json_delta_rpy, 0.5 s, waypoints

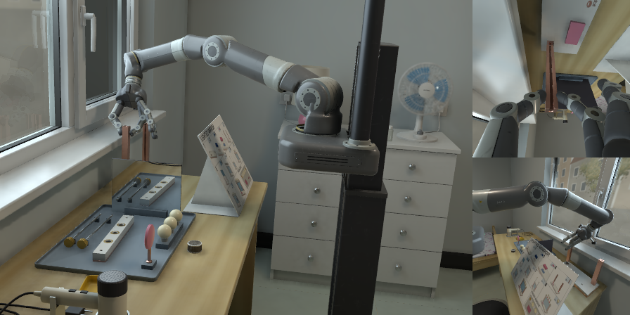R 724 -176 231, -7 57 -82, -100 -8 4, 15, tips 0 -20 175, 30 94 176, 0 18 177, -30 94 176. Base. Camera 86 1724 653, 12 -96 -25, -99 -14 5

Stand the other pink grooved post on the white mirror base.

{"arm": {"position": {"x": 0.1, "y": -0.1, "z": -8.2}, "rotation": {"roll": 0.0, "pitch": -0.1, "yaw": 0.0}, "grip": 0.00, "thumb": {"thumb_x": 0.0, "thumb_y": 27.2, "thumb_z": -13.5}, "index": {"index_x": 0.0, "index_y": -0.2, "index_z": 0.1}, "middle": {"middle_x": 0.0, "middle_y": -39.1, "middle_z": -21.9}}, "base": {"forward": 0.1, "left": 0.0, "turn_left": 0.0}}
